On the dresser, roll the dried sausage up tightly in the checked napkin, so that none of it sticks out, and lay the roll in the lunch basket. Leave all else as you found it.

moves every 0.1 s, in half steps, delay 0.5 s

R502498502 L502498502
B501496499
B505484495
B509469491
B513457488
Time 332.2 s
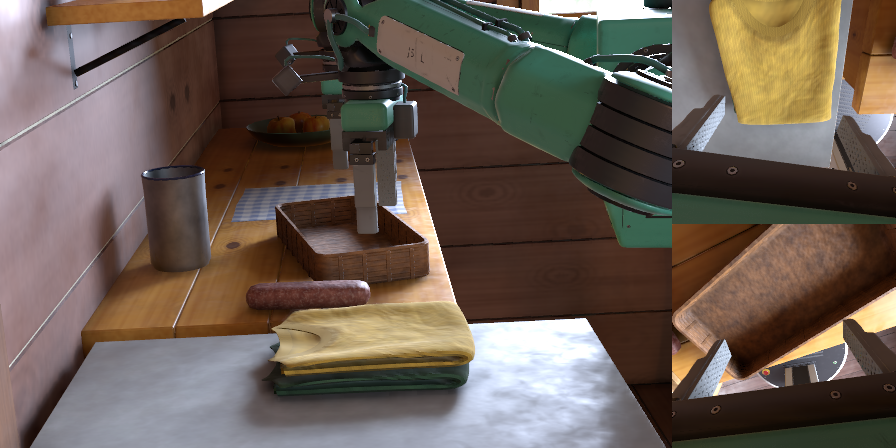C515 R502580653501600500522500598110e535536739 L510574545500600500521500598110e563543472

B515450485
B515448484
B514451486
B512459488
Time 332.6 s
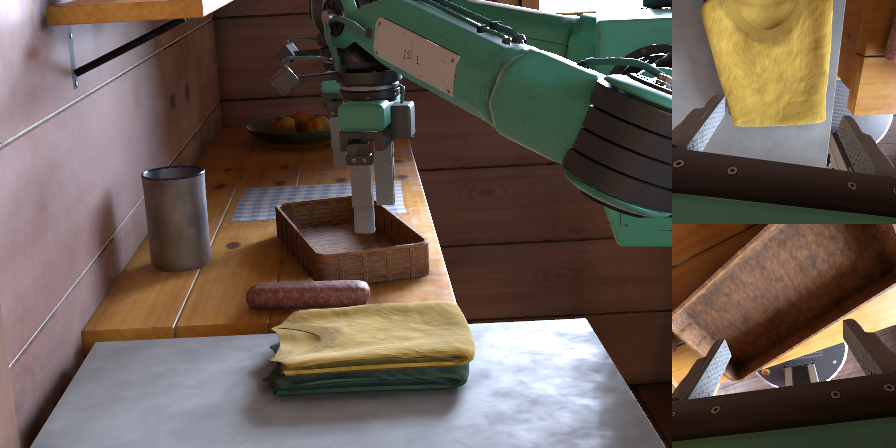C515 R502579658501600501522499597110e536536743 L509574549500600501522499597110e562543476

B508471491
B504486495
hold
hold
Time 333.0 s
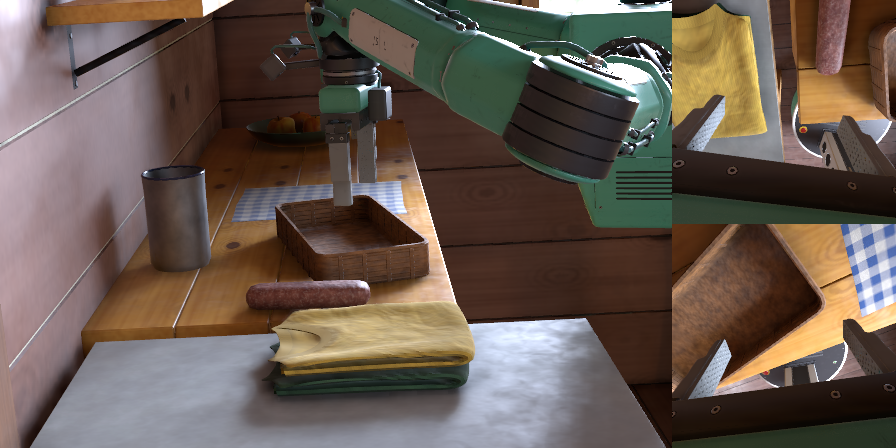C515 R502580688501600500527500596110e540536768 L504574580500600499527501596110e554542500

hold
hold
hold
hold
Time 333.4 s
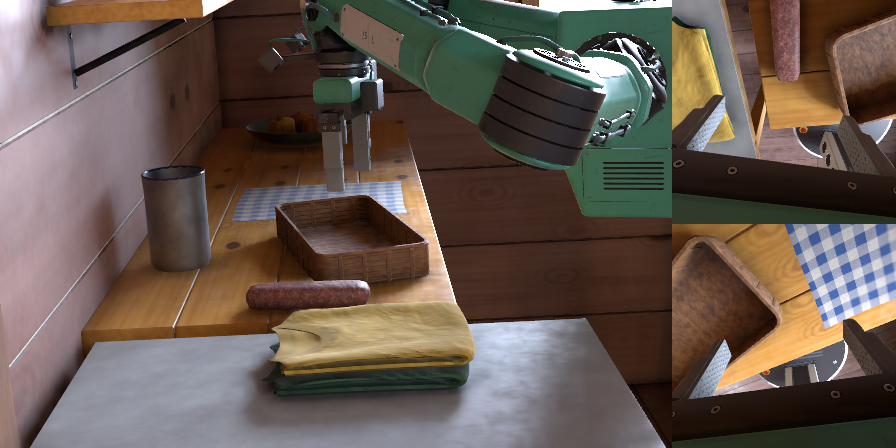C515 R503580702501600500529500596110e542535784 L503574594500600499529501596110e550543516

hold
R508500523500508500494 L496504501500498500495
R512502548500518500484 L489510505500496500486
R518504570500528500500 L485514508500492500500
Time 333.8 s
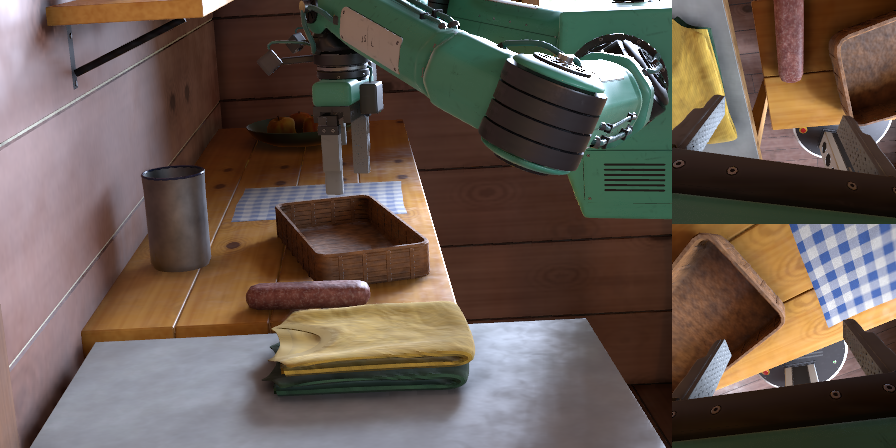C515 R503579701501600500529499596110e542535784 L503574592500600500529500596110e550543516

R521504581500532500490 L481518507500490500487
R522506585500534500500 L475524506500490500500
R522506585500536500490 L473528507499488502487
R522504585500536500500e561504555 L473532507499486502500
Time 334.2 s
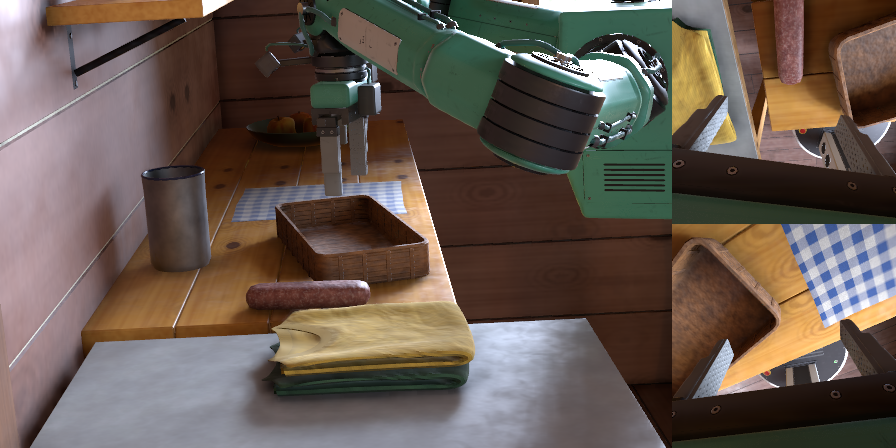C515 R503580704501600500533499594095e543536785 L501575592500600500528500596096e550543516

R522504585500534500490e565504554 L475534506500486500496
R522506587500534500500e566508549 L479534505500490500500e482500509
R522506587500534500490 L483532506500492502500e485508506
R522504585500534502500 L486532503
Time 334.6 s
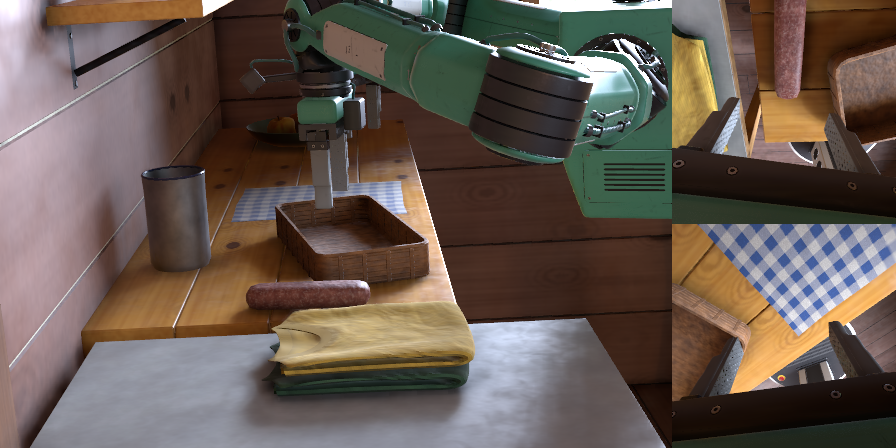C515 R507581719501600500552500585084e554538798 L497579594501600500522500598083e547541517

R522504585502536500490 L490534502500496500500
R522506585502536500500 L493536504500496500500
R522506585500534500491 L495536503500496500500
R522506585500534500500 L496530501e492512502
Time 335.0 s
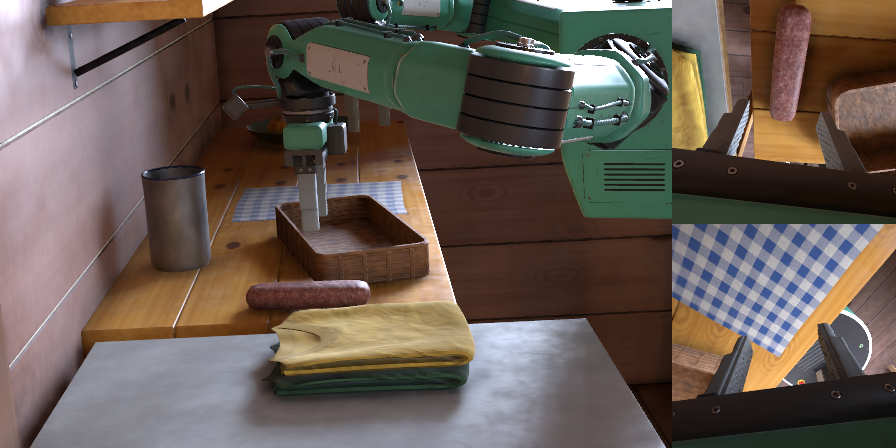C515 R512583741501600500576500566055e569539811 L491588595500600500512500599066e544540519

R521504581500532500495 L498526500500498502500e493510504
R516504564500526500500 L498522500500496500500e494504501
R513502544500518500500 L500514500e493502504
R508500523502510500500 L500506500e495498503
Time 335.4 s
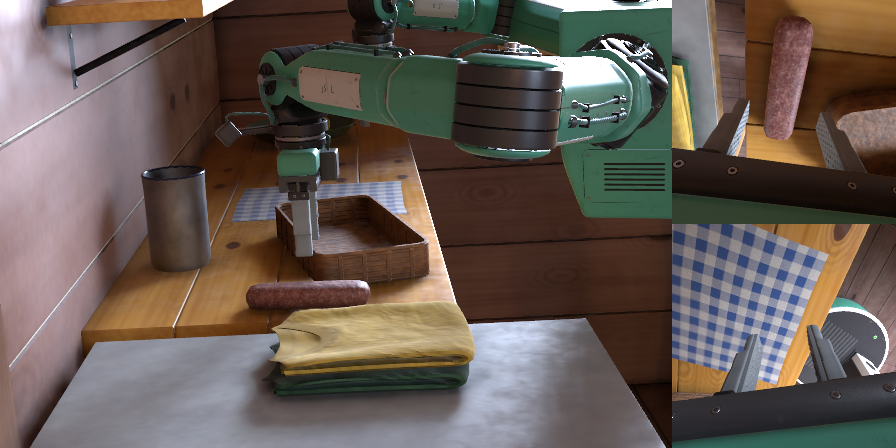C515 R516584759500600500590500543036e584542819 L488596596500600500508500600066e542541520

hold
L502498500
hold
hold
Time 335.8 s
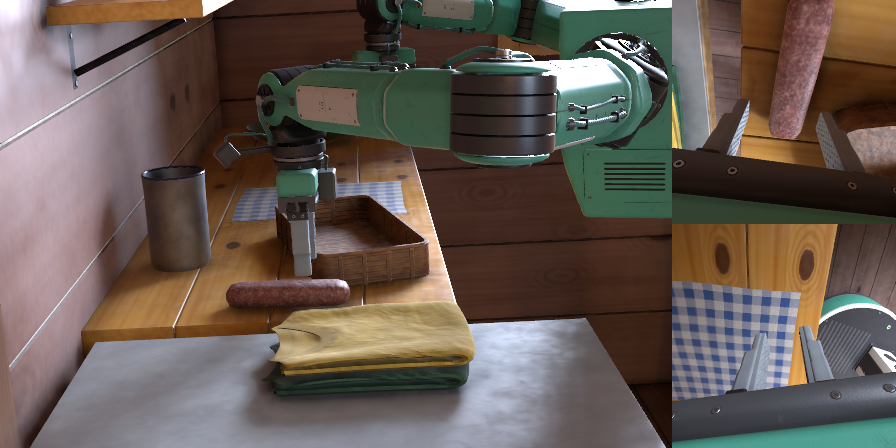C515 R520585775500600499598500522030e597544824 L487602596500600500506500600066e541543520

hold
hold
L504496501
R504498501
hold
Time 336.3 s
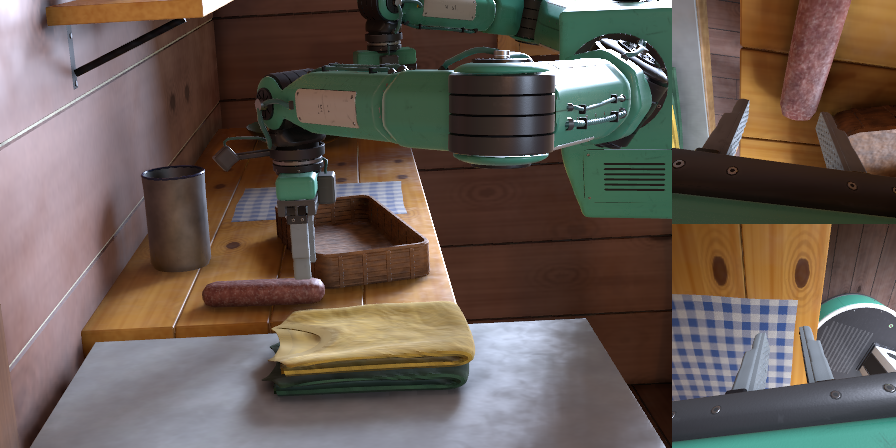C515 R521585777500600500598499519030e599544824 L487602596500600500506500600066e541543520

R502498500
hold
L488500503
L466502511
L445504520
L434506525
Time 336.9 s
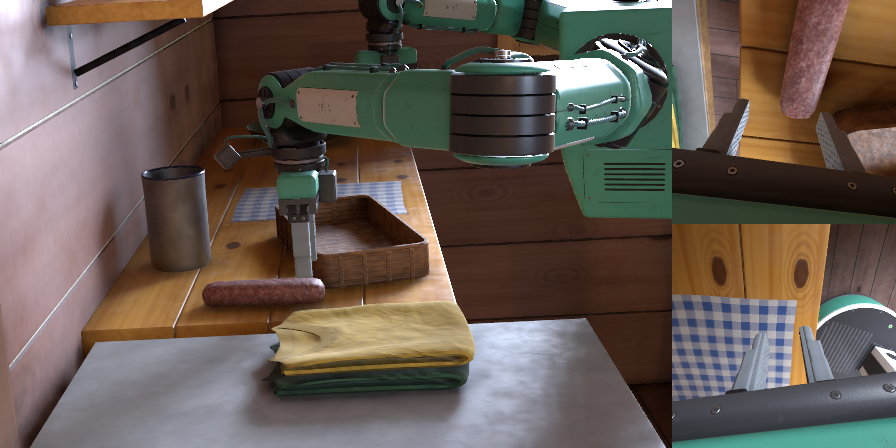C515 R521585777500600500598500519030e599544825 L487602596500600500506500600066e541543520

L445516518500502502500
L473534509
L494544501500500502496
L500542500
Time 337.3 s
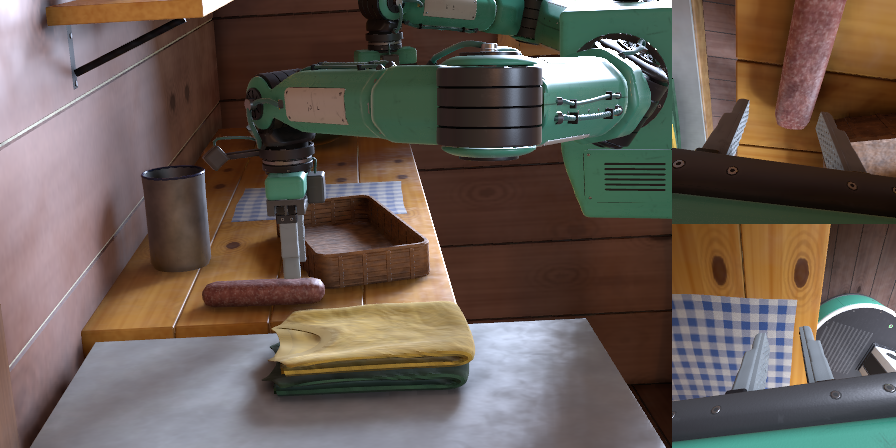C515 R521585777500600500598500519030e599544825 L482603598501600500506500600066e538541522

L502530500
L502514500
hold
hold
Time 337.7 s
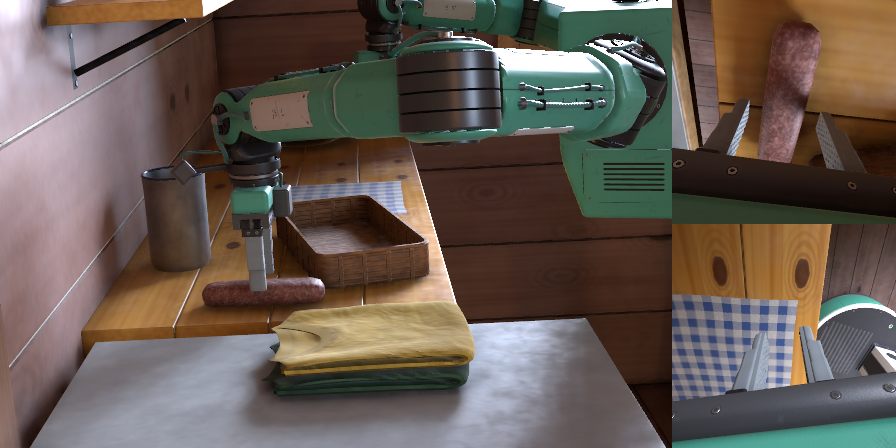C515 R521585777500600500598499519030e599544825 L472608601500600500507500600064e529539528

L502496500500500500477
hold
L502498500
hold
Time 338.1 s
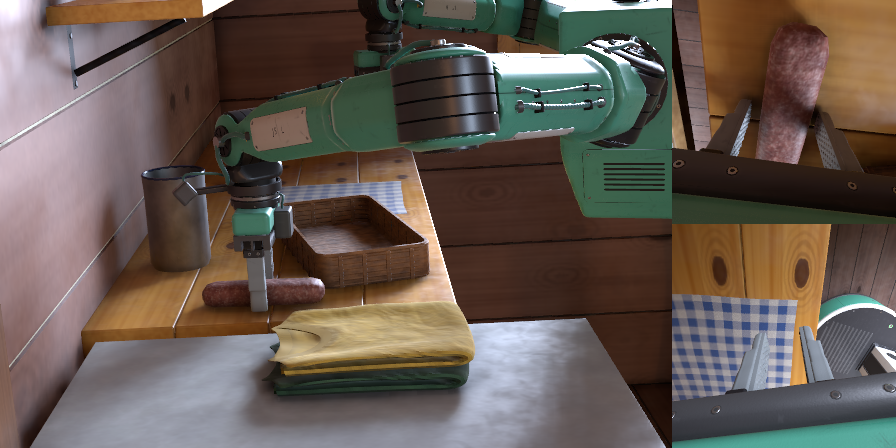C515 R521585777500600500598500519030e599544825 L472614601500600500507500600062e528540529

hold
L502498500500500500495
hold
hold
R502500500 L502474501
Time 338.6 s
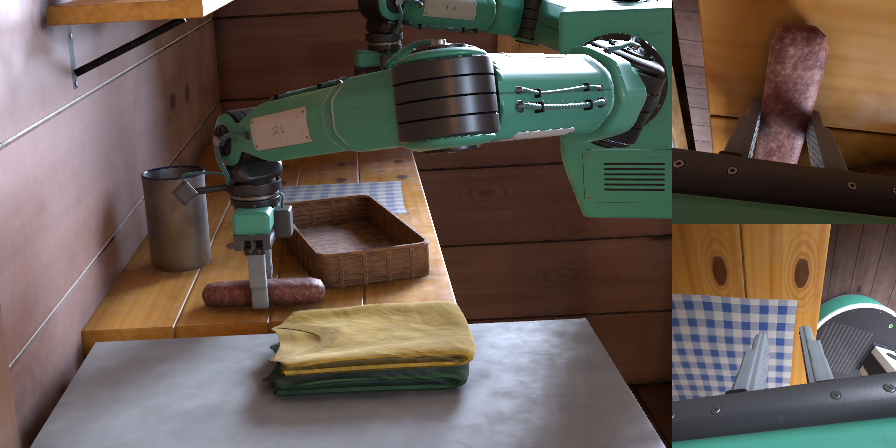C515 R521585777500600500598499519030e599544825 L472614601500600500507500600042e528540529

R502502500 L503448503
R502504501500502502500 L502426510
R502504501 L504416516
R502506501498502500500 L506432532
R502506500 L507458544500502500500
R502506500500502500500 L506478542500510500500
R502506500500504500500 L506490540500522500500
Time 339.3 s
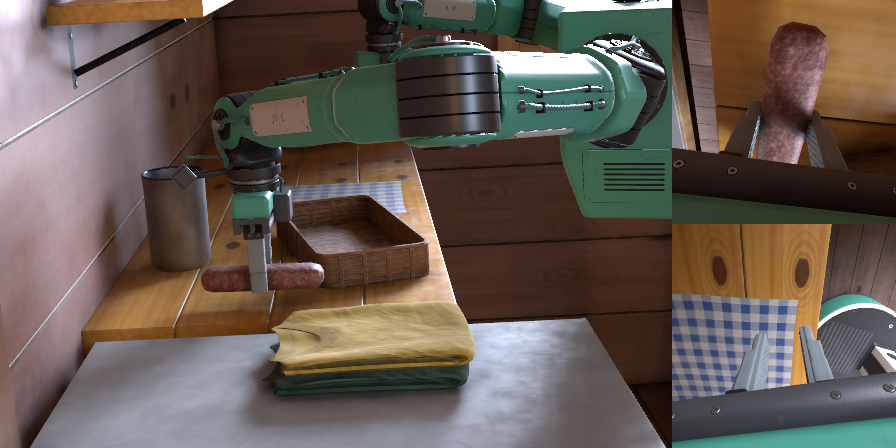C515 R521586777500600500598500519030e599544825 L472607602500600500507500600042e529539528

R502508500500504500500 L508496558500528500500
R502508500 L512498581500528500500e451478552
R502510500500502500500 L514498597500532500500e444472566
R502510501500504500500 L516496603502534501500e444472574
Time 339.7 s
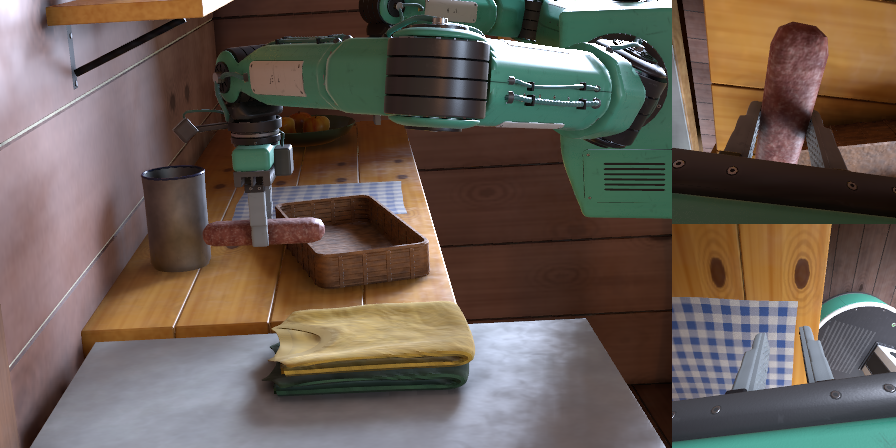C515 R521587777500600500598500518030e600545825 L473594609500600500508500600042e526535531

R502510500500504500500 L516496605502534501500e444474582
R502510500500504502500 L516496603500532500500
R502510500500504502500 L516498603500534500500
R502512500500504500500 L516498605502534500500
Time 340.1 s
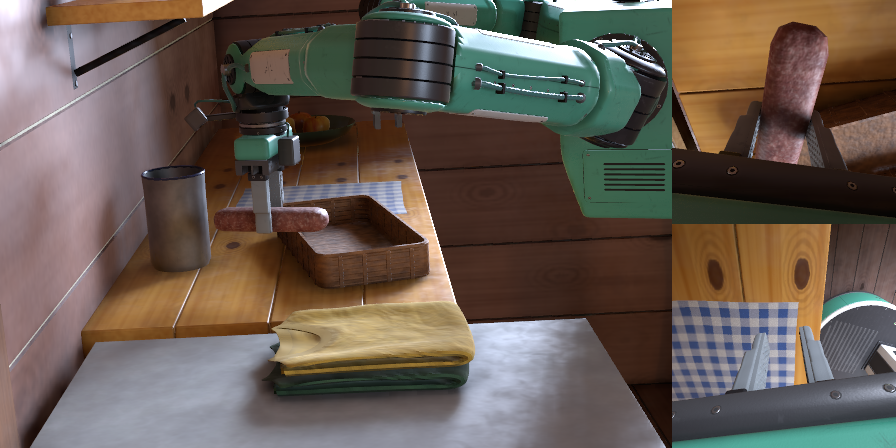C515 R521589777500600500599500515030e600546825 L475594623500600499529500596042e518531539

R502512500500504500500 L516496605502534500500e458490595
R501512498500506500500 L516496603502534501500e464490596
R503512497 L516496603500534502500e467496599
R502512500500504500500 L515498601500534500500e473500598
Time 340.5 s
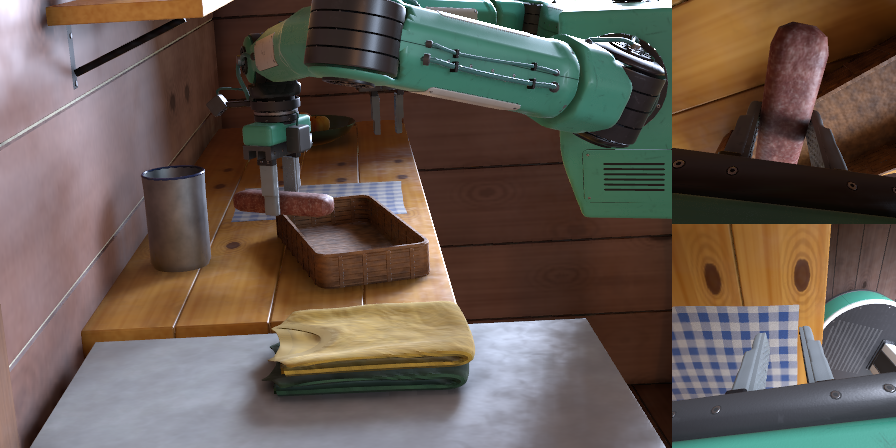C515 R521592777500600500599500513030e600547825 L478594644500600499550500587042e507526556

R502512500500506500500 L516498603502534500500e478502600
R501512498 L516498603502534501500e482508601
R501510498500504500500 L515496601500532502500e489510602
R501510498e498500500 L515496601500532500500e495508602
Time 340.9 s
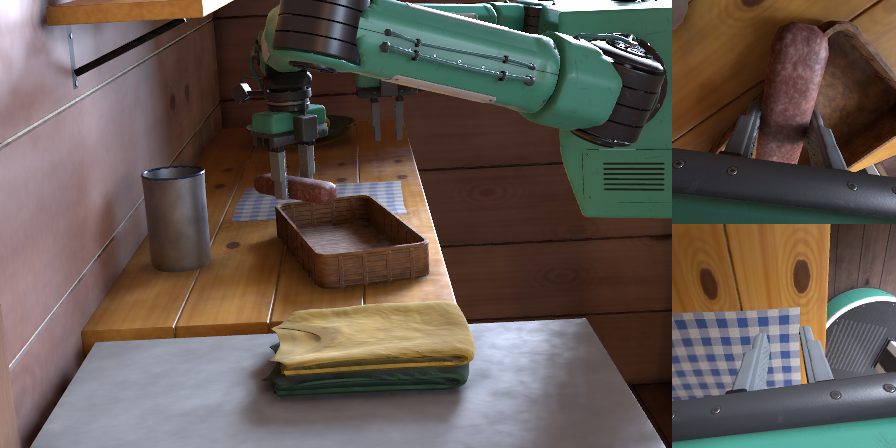C515 R521595777500600500600500508030e600548825 L482594670500600500573500568042e497523577

R502510500500504502500 L516496603502534500500e499512603
R501508498500504502500 L515498601502534501500e505514600
R501508498500504500500 L514498597502532501500
R501506498 L514498589500532502500
